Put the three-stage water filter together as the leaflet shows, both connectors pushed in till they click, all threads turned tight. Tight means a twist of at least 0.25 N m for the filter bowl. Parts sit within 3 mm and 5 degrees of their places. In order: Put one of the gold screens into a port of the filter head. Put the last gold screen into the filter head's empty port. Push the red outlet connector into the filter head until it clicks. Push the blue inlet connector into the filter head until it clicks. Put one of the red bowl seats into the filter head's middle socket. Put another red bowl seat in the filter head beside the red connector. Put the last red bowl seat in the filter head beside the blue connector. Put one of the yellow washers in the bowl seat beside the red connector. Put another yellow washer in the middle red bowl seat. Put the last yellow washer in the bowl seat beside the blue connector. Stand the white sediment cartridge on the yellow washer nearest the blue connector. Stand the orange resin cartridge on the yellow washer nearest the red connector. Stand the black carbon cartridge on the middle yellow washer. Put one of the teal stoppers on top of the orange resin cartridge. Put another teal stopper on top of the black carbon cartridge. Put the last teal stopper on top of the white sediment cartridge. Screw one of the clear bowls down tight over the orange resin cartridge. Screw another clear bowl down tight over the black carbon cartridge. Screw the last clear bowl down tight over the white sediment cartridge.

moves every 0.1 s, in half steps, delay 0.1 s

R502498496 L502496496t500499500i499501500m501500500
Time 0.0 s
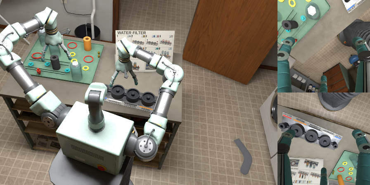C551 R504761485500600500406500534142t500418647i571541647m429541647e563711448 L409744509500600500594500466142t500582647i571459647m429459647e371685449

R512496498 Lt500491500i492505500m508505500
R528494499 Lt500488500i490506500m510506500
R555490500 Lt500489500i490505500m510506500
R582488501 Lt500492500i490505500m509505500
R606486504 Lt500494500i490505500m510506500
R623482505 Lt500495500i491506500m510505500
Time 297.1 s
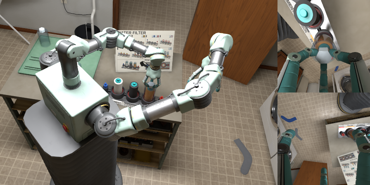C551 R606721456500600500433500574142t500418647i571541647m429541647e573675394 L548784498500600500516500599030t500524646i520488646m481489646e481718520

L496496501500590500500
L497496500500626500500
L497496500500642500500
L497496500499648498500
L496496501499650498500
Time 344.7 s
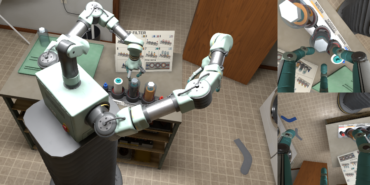C551 R606721456500600500433500574142t500418647i571541647m429541647e573675394 L517775508500600500463500407051t500533647i529483646m471484647e456690535

L369496575500458500500
L368498573500456500500
L368500573498456501500
L369500572498456501500
L369500572500456503500
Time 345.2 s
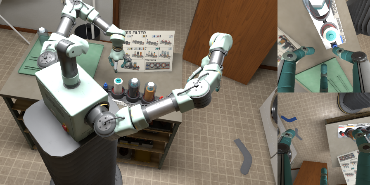C551 R606721456500600500433500574142t500418647i571541647m429541647e573675394 L492774522501600500490500400051t500533647i529483646m471484647e429690543

L369500572501456502500
L369500572501456502500e350534491
L368500573500456500500e353548481
L368500573500458500500e358552472
L368500573501458502500e367550464
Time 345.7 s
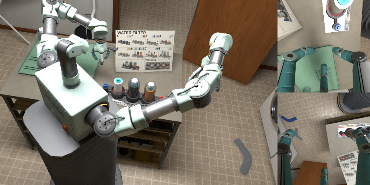C551 R606721456500600500433500574142t500418647i571541647m429541647e573675394 L463774539501600500523499403051t500533647i529483646m471484647e392697542

L369500572501458502500
L371500571501456502500
L371500571501456502500
L369500572501456502500
L369498572500456503500
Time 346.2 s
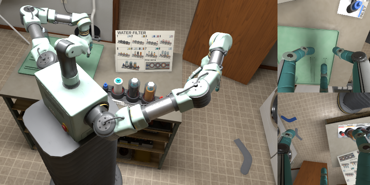C551 R605721457500600500433500574142t500418647i571541647m429541647e573675394 L440775552501600500548500412051t500533647i529483646m471484647e372705534

L369498572498456501500
L373498569500458500500
L381500564501460502500
L395500556501466502500
L419498543501472502500
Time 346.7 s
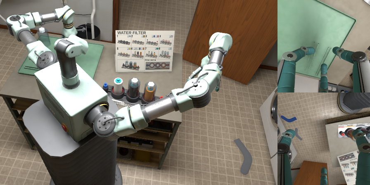C551 R605721457500600500433500574142t500418647i571541647m429541647e573675394 L415775567501600499571499430051t500533647i529483646m471484647e358714524

L441496532501480502500
L465496517
hold
hold
hold
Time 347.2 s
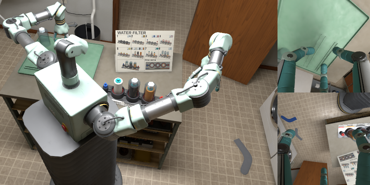C551 R605721457500600500433500574142t500418647i571541647m429541647e573675394 L403776573500600500580500440051t500533647i529483646m471484647e355715521

hold
hold
hold
L502496496
L503496495
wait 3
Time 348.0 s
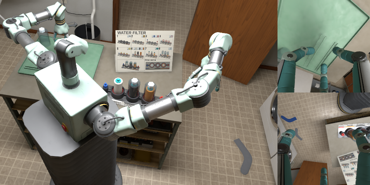C551 R605721457500600500433500574142t500418647i571541647m429541647e573675394 L403776573500600500580500440051t500533647i529483646m471484647e355715521

hold
B498501499
B493506494
B485513487
B476521480
B468527475
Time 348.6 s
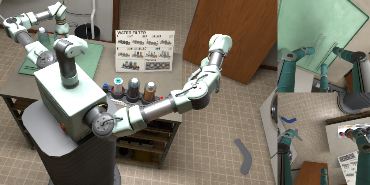C551 R603722452500600500435500576142t500418647i571541647m429541647e565675389 L404775574499600500579500438051t500533647i529483646m471484647e351716523

B461533469
B455538465
B451542461
B450544459
B449545458
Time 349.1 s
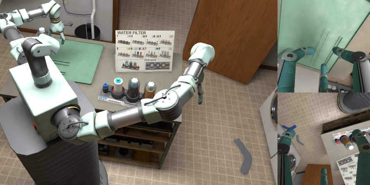C551 R575721432500600500445500583142t500418647i571541647m429541647e530675374 L393775578500600500570500429051t500533647i529483646m471484647e336715535

B450545458
B451543460
B455539463
B460534468
B466529473
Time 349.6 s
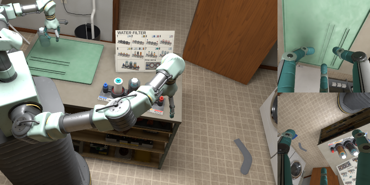C551 R546721416500600500456500590142t500418647i571541647m429541647e499675365 L385776584500600500560500420051t500533647i529483646m471484647e325715548

B473523478
B482516485
B491508492
hold
hold
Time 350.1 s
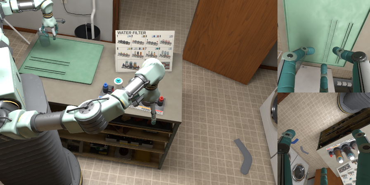C551 R530721409500600500463500593142t500418647i571541647m429541647e479675362 L381776588500600500554500416051t500533647i529483646m471484647e319715556

hold
hold
hold
hold
hold
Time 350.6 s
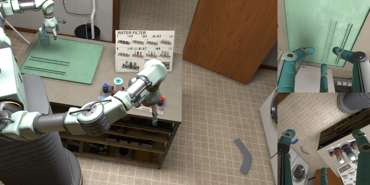C551 R531721408500600500463500593142t500418647i571541647m429541647e479675361 L382775588500600500554500416051t500533647i529483646m471484647e318715556

hold
hold
hold
hold
hold
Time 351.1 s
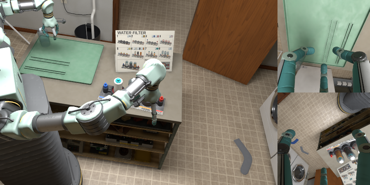C551 R531722408500600500463500593142t500418647i571541647m429541647e479675361 L382776588500600500554500416051t500533647i529483646m471484647e318715556

L496496498
L493498504500494500500
L488498510500486500500
L480500520500476500500
L472502529500468500500
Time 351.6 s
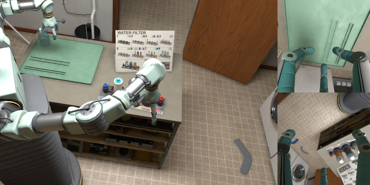C551 R531721408500600500463500593142t500418647i571541647m429541647e479675361 L381776589500600500556500417051t500533647i529483646m471484647e318715556

L466504537500460500500
L460504542500456500500
L458504546500452500500
L457504548501450502500
L458504546503450500500
